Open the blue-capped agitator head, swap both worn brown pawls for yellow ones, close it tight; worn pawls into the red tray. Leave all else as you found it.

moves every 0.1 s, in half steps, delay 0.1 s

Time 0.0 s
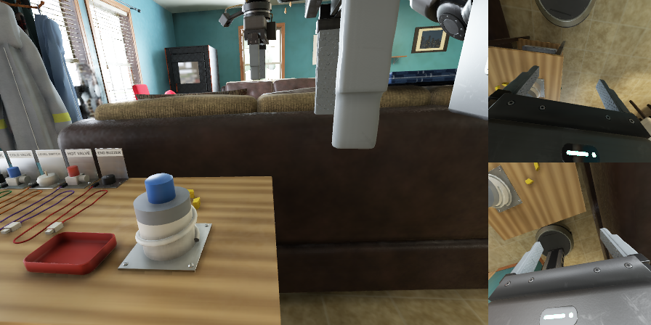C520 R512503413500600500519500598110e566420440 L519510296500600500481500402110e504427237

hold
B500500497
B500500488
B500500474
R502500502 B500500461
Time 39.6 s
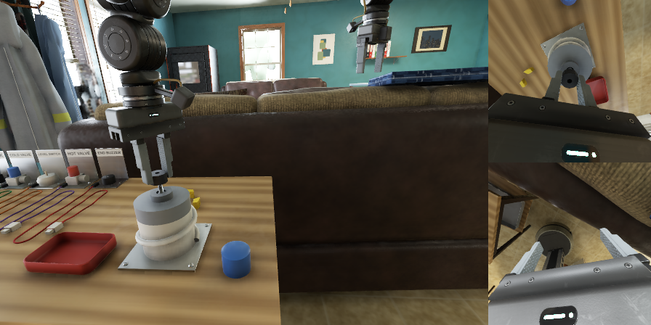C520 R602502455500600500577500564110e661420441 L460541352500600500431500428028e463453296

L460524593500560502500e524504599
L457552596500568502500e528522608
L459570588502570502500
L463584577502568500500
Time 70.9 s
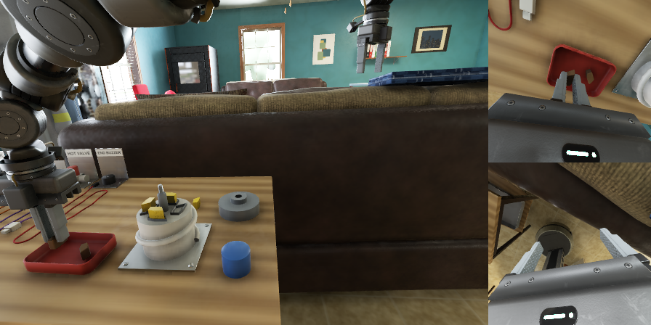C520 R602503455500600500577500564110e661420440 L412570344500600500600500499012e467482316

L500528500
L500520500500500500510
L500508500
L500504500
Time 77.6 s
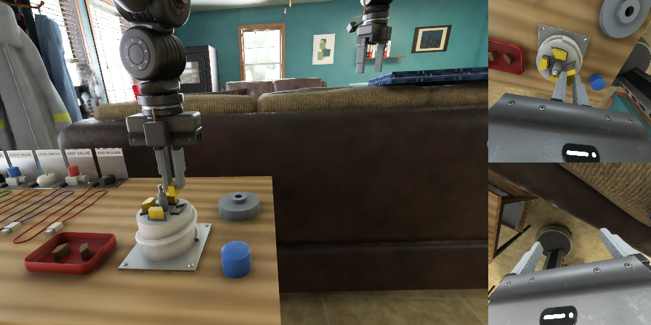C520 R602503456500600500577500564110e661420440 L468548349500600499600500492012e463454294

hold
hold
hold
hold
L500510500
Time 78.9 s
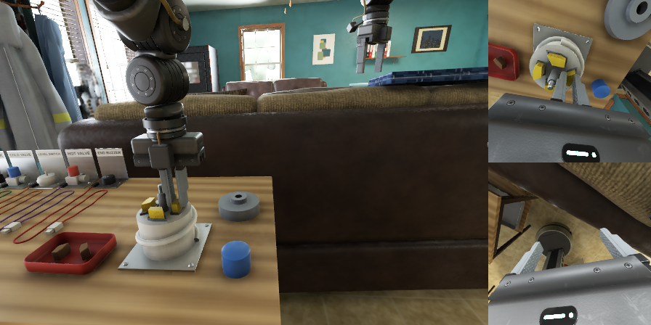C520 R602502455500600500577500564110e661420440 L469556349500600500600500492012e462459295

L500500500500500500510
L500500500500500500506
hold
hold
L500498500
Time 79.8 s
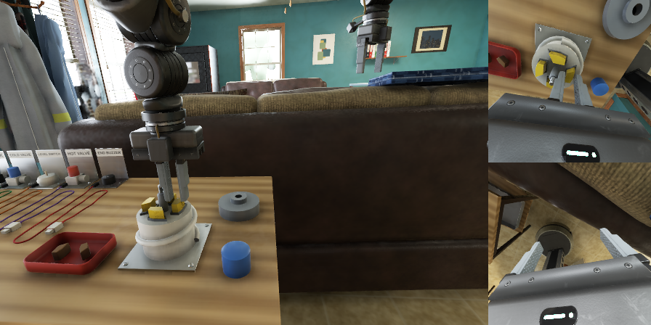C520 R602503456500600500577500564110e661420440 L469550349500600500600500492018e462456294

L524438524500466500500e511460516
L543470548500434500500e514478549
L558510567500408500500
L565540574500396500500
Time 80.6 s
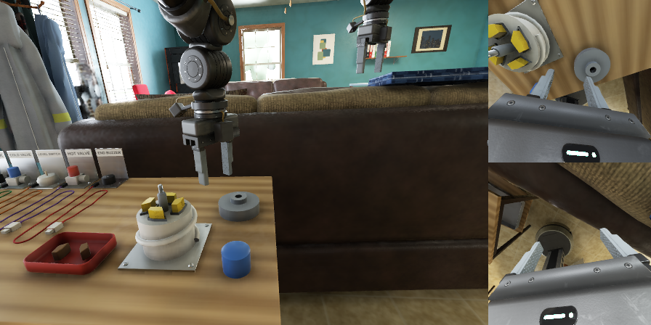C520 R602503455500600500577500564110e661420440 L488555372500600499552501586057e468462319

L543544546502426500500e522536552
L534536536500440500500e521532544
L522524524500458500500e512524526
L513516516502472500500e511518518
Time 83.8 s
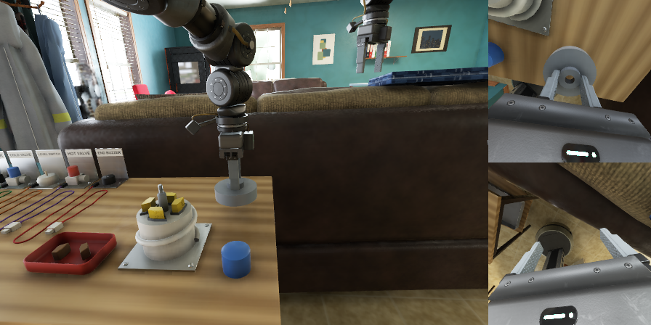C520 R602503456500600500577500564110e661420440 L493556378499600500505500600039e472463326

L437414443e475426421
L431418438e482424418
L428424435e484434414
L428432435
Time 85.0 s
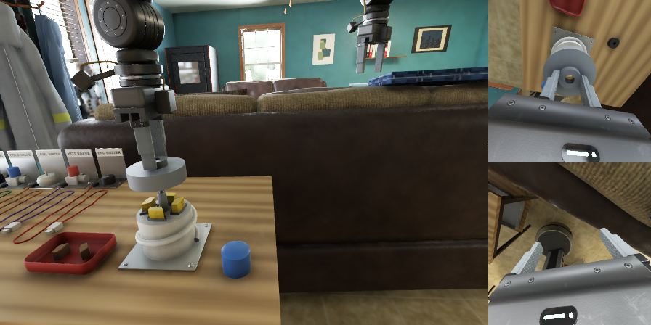C520 R602503455500600500577500564110e661420440 L462536350500600500506500600039e464449291

L500500500
hold
hold
L502516500
L502532500
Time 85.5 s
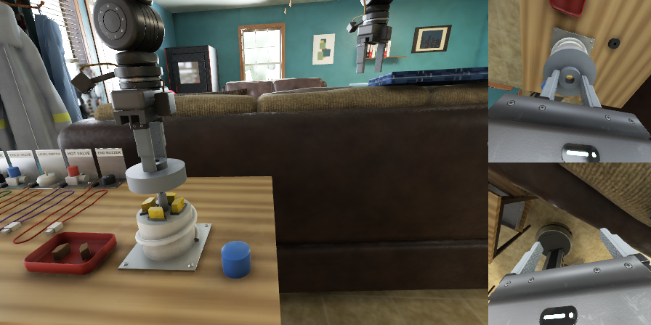C520 R602502455500600500577500564110e661420440 L462536350500600500506500600039e463449292

L500546500e496518510
L500546500
L500544500
L500540500
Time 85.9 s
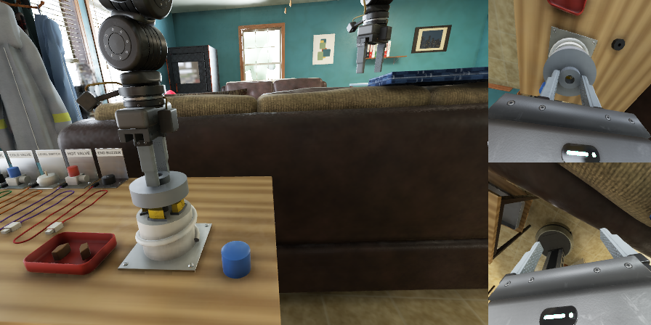C520 R602503455500600500577500564110e661420440 L462545350500600500506500600039e463453293

L500532498
L500522498
L500510500
hold
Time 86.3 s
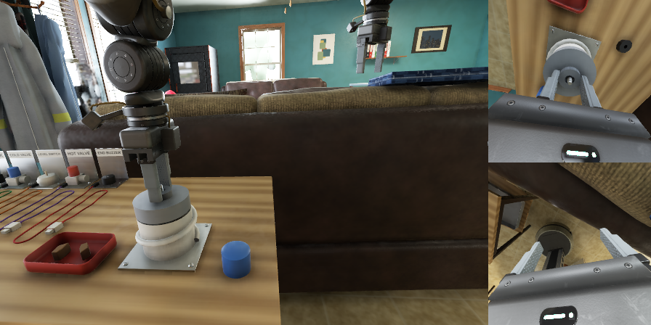C520 R602503455500600500577500564110e661420440 L462551350500600500505500600039e462456294

hold
L502502500500500500519
hold
hold
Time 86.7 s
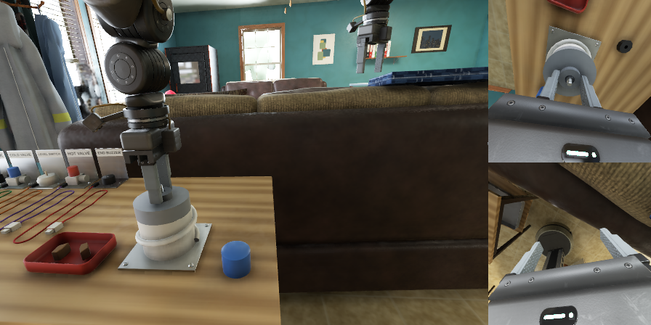C520 R602503455500600500577500564110e661420440 L462551350500600500505500600051e462457294

hold
hold
hold
L500488500
L500472500
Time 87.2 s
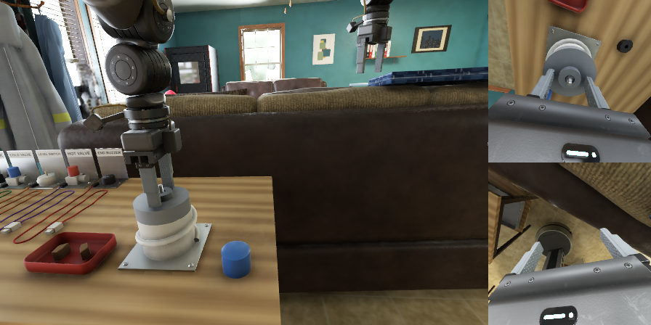C520 R602503455500600500577500564110e661420440 L462551350500600500505500600058e462456294

L496452510500492500500
L487442526500476500500
L475454554500448500488
L459486588500418500500
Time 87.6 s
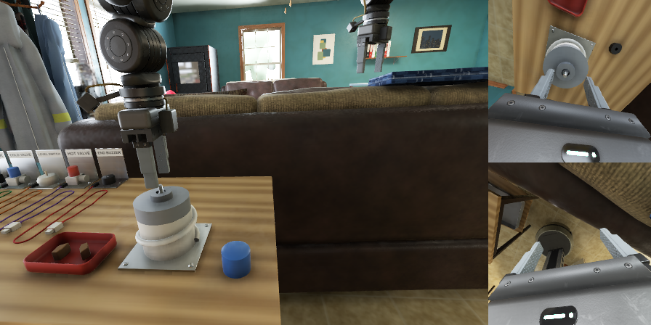C520 R602502455500600500577500564110e661420440 L459541354500600500489500599058e464452297

L454526606500396500500
L454558604500386500500e527556616
L461578587500386500500e529570604
L468588568500396500500
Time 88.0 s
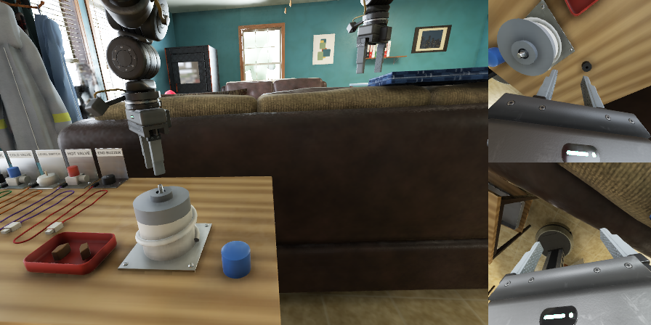C520 R602503456500600500577500564110e661420440 L450550374501600500425501566046e468461319

L476590549500410502500
L481580537502426502500
L485562528502444502500
L491540519502462502500
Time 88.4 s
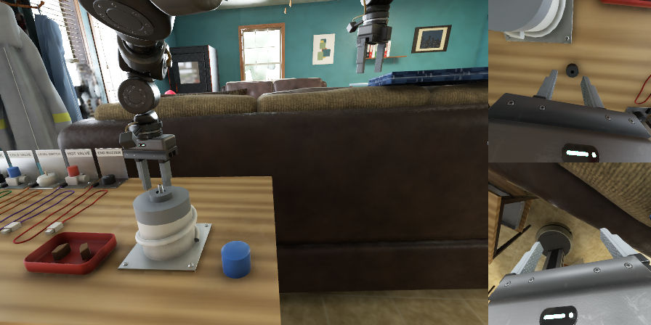C520 R602503456500600500577500564110e661420440 L446565383500600500402500518046e474476332

L494522509500478502500
hold
hold
L500500500
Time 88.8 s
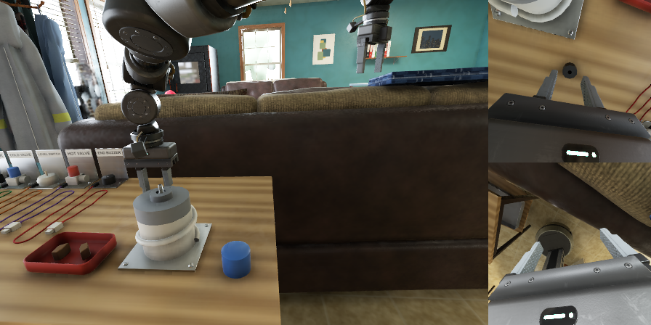C520 R602503455500600500577500564110e661420440 L446568384500600500400500509046e476479334

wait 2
L500516500
L500530502
L500540500
L500538502
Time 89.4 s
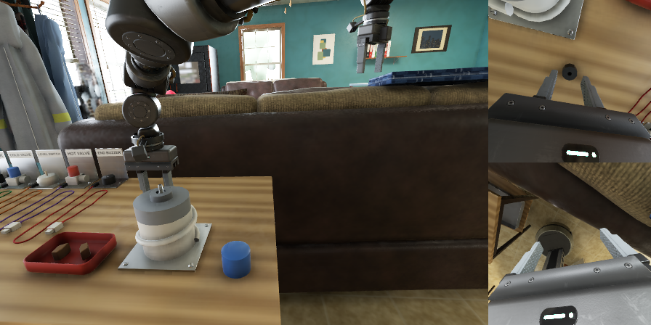C520 R602503455500600500577500564110e661420440 L446572384500600500400500509046e477483336

L500530500
L500520500
hold
hold
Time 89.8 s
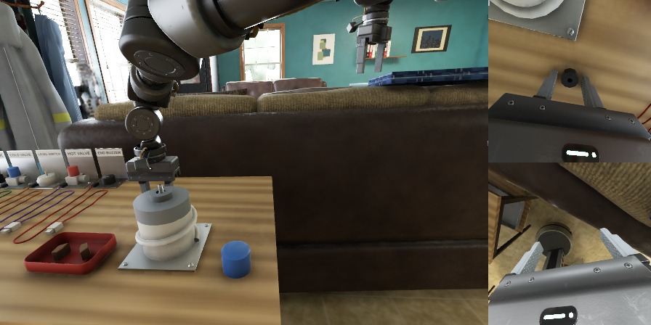C520 R602503455500600500577500564110e661420440 L446577384500600500400500509046e479486337

hold
L500500498500500500460
L500500500500500500460
L500500500500500500460
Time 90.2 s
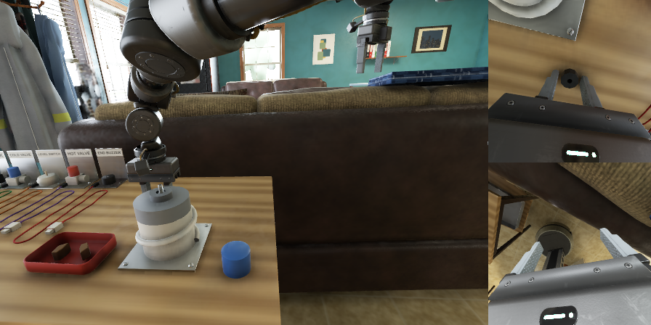C520 R602503455500600500577500564110e661420440 L446578384500600500400500509029e478486337

L500500500500500500471
hold
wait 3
L500482500
L500462498500498500500
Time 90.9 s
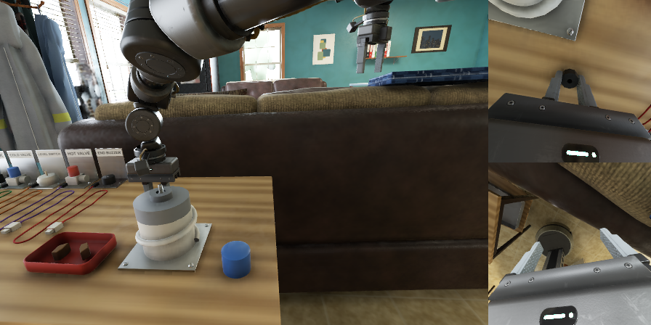C520 R602503456500600500577500564110e661420440 L446577384500600500400500509028e478485337

L503432492500492500500
L509414481500480498500e467434456
L519398461500454498500e452412427
L529396436500428500500e451402404
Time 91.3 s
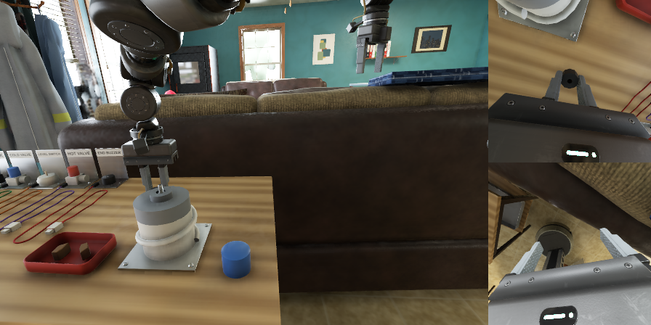C520 R602503456500600500577500564110e661421440 L447561381500600500400500494028e472473328

L536400421500412500500e459400396
L539412411500406498500e469412395
L542432406501408496500e475436396
L542452406498416498500e482452402
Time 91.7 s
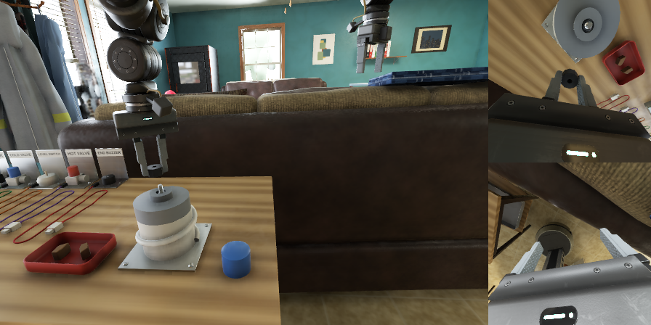C520 R602502455500600500577500564110e661420440 L455543364499600501422500438028e465456306

L539474415498428498500e486472414
L532494432498444498500e489492435
L520510457498466498500
L510518479
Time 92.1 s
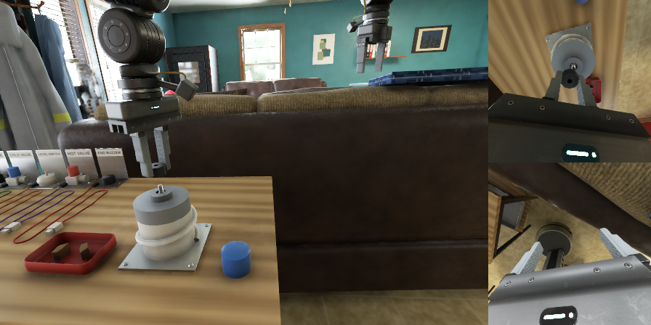C520 R602502455500600500577500564110e661420440 L461541350500600500452500412028e463453293

L503514494500496500500
hold
hold
hold
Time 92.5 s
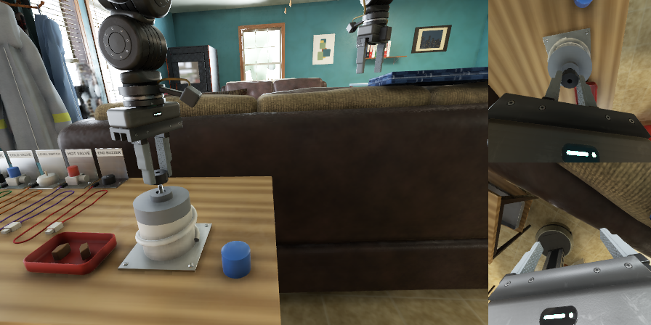C520 R602503456500600500577500564110e661420441 L462543350500600500454500411028e462454292

L500506500
L500514500
L500516500
L500514500
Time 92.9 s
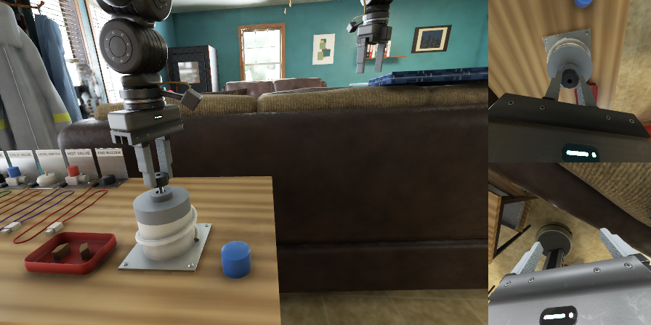C520 R602503456500600500577500564110e661420440 L462545350500600500453500412028e462455292

L498512500
L500510498
hold
L500502500
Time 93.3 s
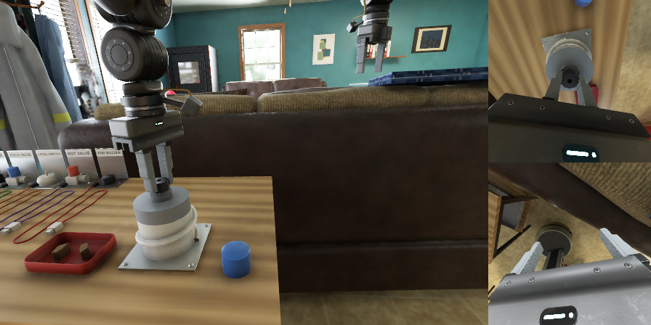C520 R602503456500600500577500564110e661420440 L462547350500600500453500412028e462456293

hold
hold
L500502500500532500500
L500502500500568500500
L500502500500600500500e504486503
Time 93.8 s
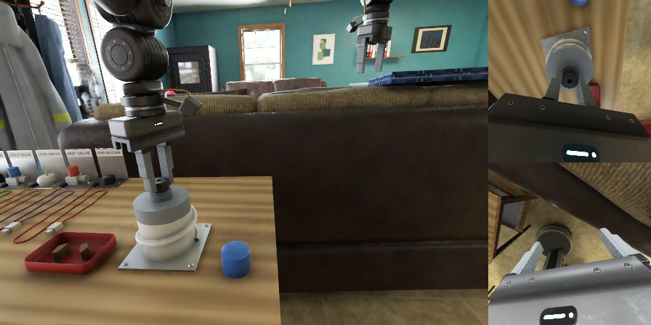C520 R602503455500600500577500564110e661420441 L462547350500600500436500423028e462456293

L500502500500618500500
L500502500500630500500
L500502500500632500500e505482505
L500502500500632500500
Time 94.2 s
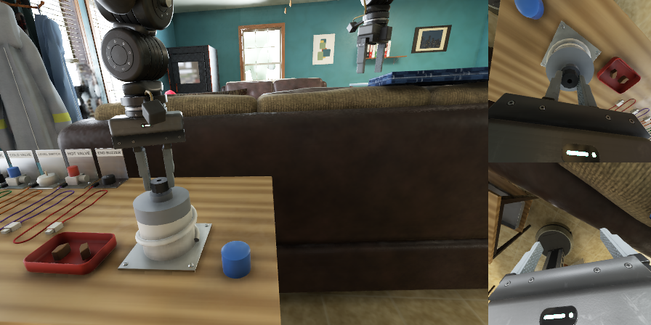C520 R602503455500600500577500564110e661420440 L462547350500600500400500497028e463453294

L500502500500630500500e502494502
L500502500500630500500
L500502500500630500500
L500502500500632500500e498504498
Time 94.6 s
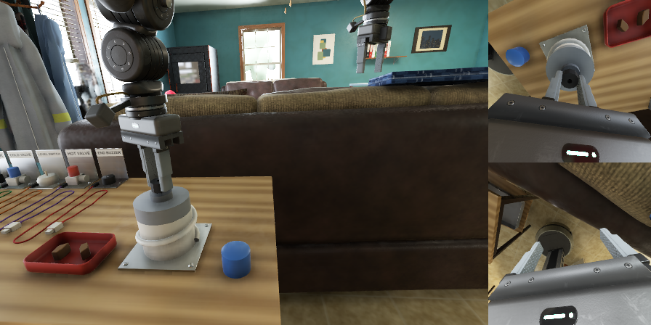C520 R602502455500600500577500564110e661420440 L462547350500600500435500576028e463451294

L500502500500630500500
L500502500500630500500
L500502500500630500500e500502500
L500502500500630500500
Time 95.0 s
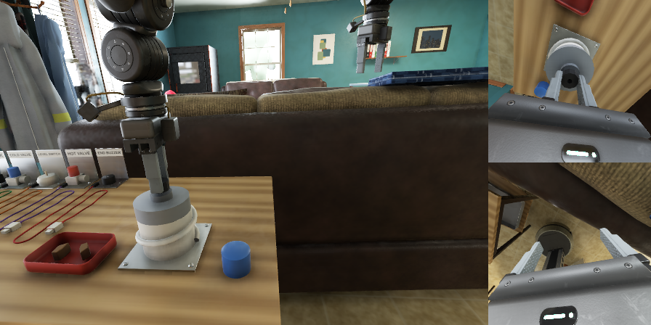C520 R602503455500600500577500564110e661420440 L462547350500600500519500598028e463452294

L500502500500630500500
L500502500500630500500e500500502
L500502500500630500500e496510497
L500502500500632500500
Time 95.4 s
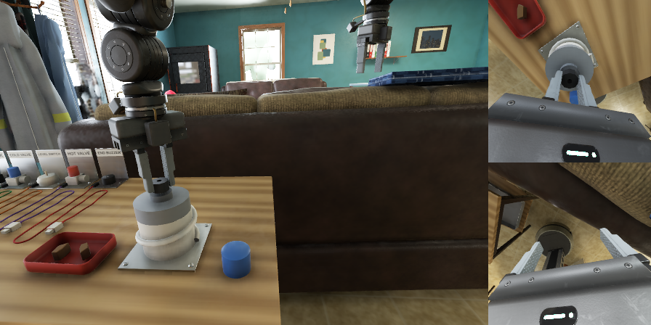C520 R602502455500600500577500564110e661420440 L462547350500600500588500547028e463452294

L500502500500632500500
L500502500500632500500e500500500
L500502500500630500500
L500502500500630500500e500500500
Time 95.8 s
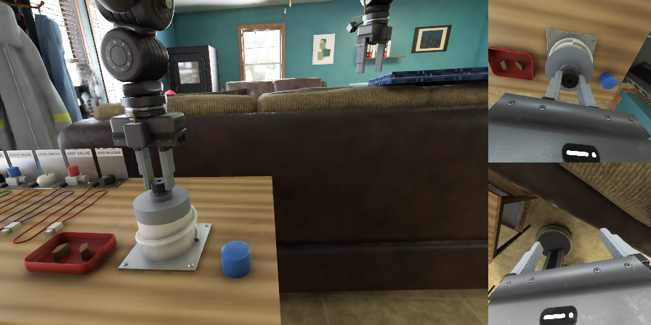C520 R602503455500600500577500564110e661420440 L462547350500600500592500460028e463452294

L500502500500630500500e498506500
L500502500500630500500
L500502500500626500500
L500502500500604500500
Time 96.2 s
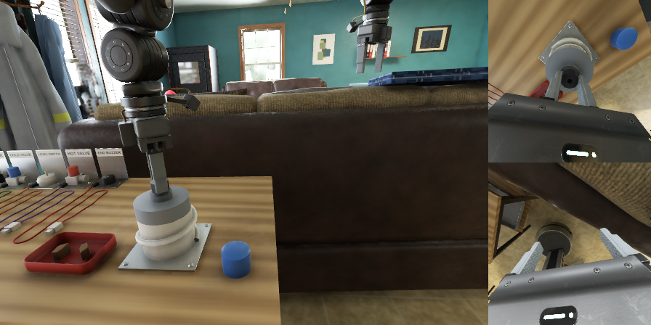C520 R602502455500600500577500564110e661420440 L462547350500600500528500404028e463452294

L500502500500578500510
L500502500500542500500
L500502500500516500500
hold
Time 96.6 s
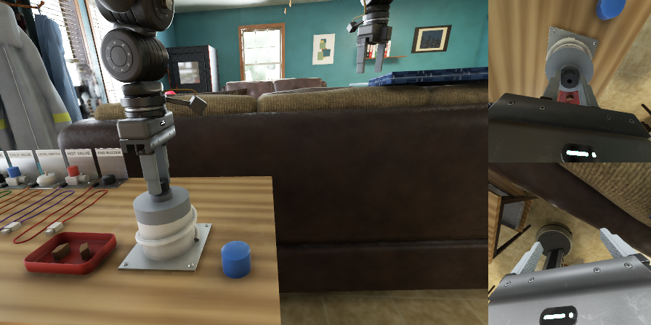C520 R602503455500600500577500564110e661420440 L462547350500600500492500400038e463451294

hold
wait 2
L500500500500462500500
L500500500500422500500
L500500500500392500500e497510495
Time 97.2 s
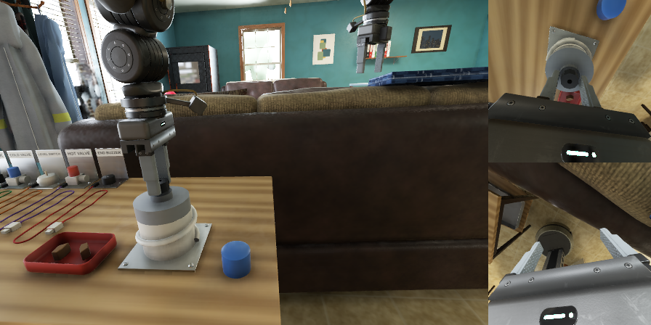C520 R602503455500600500577500564110e661420440 L462547350500600500508500400038e463452294

L500500500500378500500
L500500498500372500500
L500500500500370500500
L500498500500368500500e497510495
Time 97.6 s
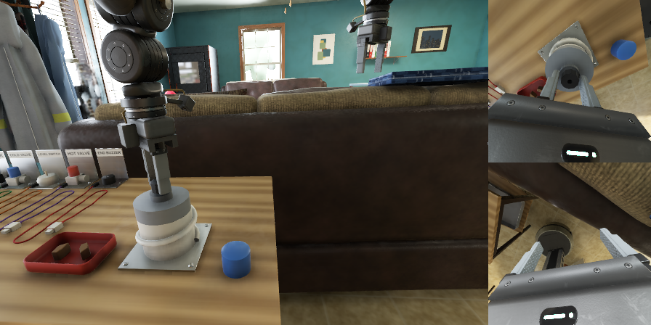C520 R602503455500600500577500564110e661420440 L462547350500600500579500438038e462455293

L500500500500368500500
L500498500500370502500
L500500500500370500500e498508498
L500500500500370500500e502492500
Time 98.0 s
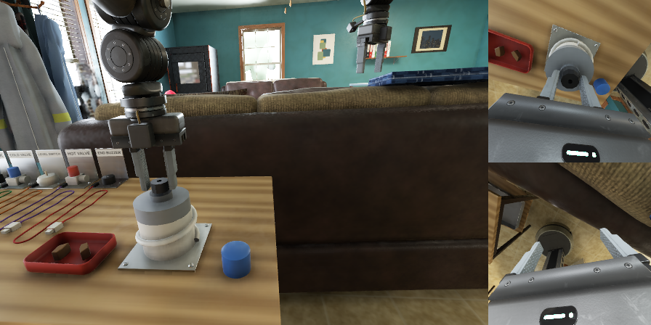C520 R602503455500600500577500564110e661420440 L462547350500600500597500523038e462457293

L500500500500370500500
L502500500500370500500
L502500500500370500500e500498500
L500500498500368500500
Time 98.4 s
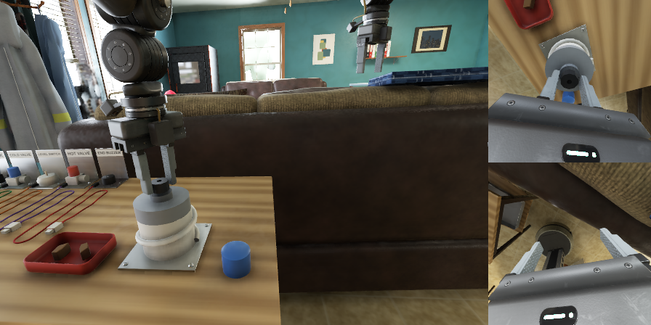C520 R602503455500600500577500564110e661420440 L462547350500600500543500590038e462457293

L500498500500370500500e500498500
L500500498500370500500e500500500
L500500500500370500500e502490500
L500500500500370500500
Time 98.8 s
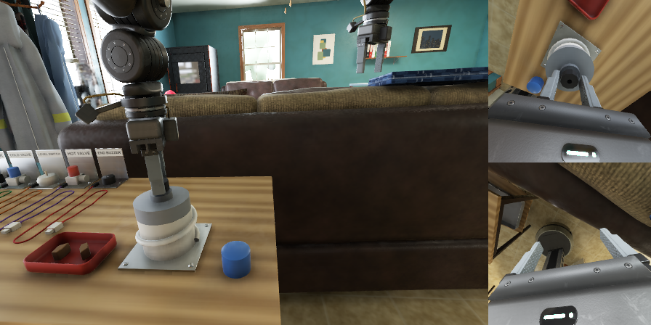C520 R602503455500600500577500564110e661420440 L462547350500600500456500590038e462456293

L500500500500370500500
L500500500500368500500e500498500
L500500500500370500500
L500498500500368500500e500498500
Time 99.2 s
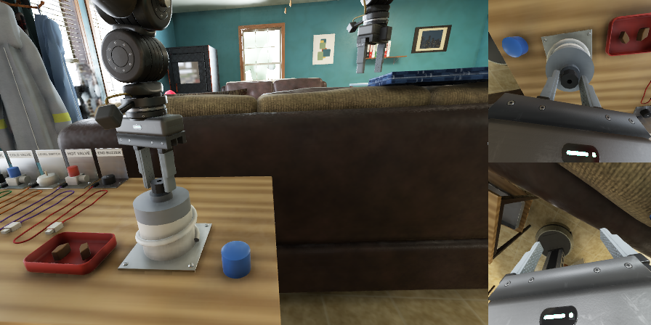C520 R602502455500600500577500564110e661420440 L461547350500600500402500522038e462457293

L502500498500372500500e500502500
L500500500500388500500e502490500
L500500500500410500461
L500500500500446500500
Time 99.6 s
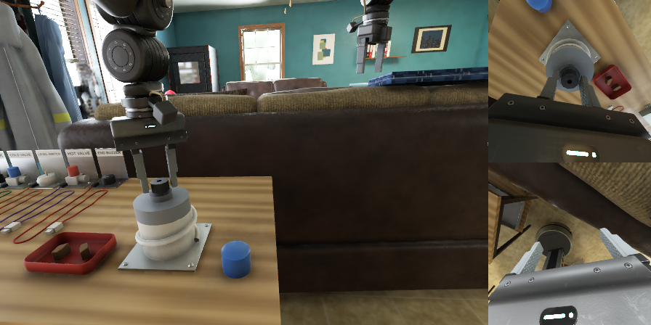C520 R602503455500600500577500564110e661420440 L462547350500600500417500444038e462456293

L500500500500478500500
hold
hold
hold
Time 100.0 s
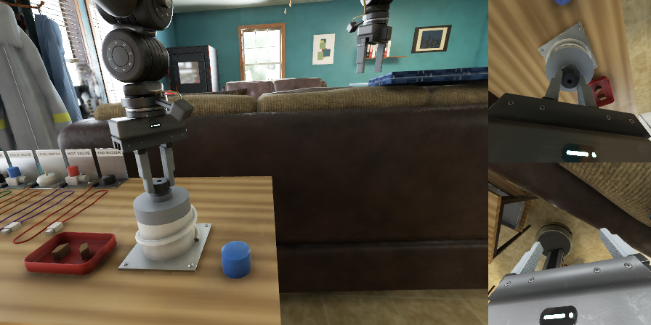C520 R602503455500600500577500564110e661420440 L462547350500600500428500431028e462457293

L500500500500538500500
L500500500500576500500e502490500
L500500500500608500500
L500500500500622500500e504482501
